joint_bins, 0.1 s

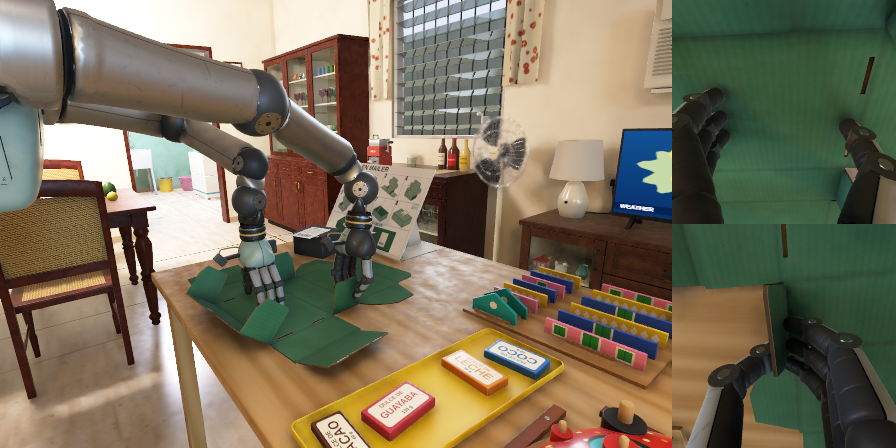R joints 85 -8 -138 31 -63 41 41, 646 -98 43, -13 -2 -99, -12 99 0, 0, tips 0 -9 146, 23 8 147, 0 9 147, -23 5 147. L joints 80 17 -107 92 -70 -11 75, 480 52 22, 1 0 -100, -1 100 0, 112, tips 0 66 145, 23 -64 147, 0 -64 146, -23 -64 147. Torso joints 767. Base. Camera 151 -751 411, 55 80 -25, 82 -58 -4

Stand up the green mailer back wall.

129 129 130 130 127 126 128 0 128 131 126 128 126 128 128 127 128 128 127 127 128 128 128 128 128 128 128 226 128 128 128 128 128 128 128 128 128 128 128 128 128 128 128 128
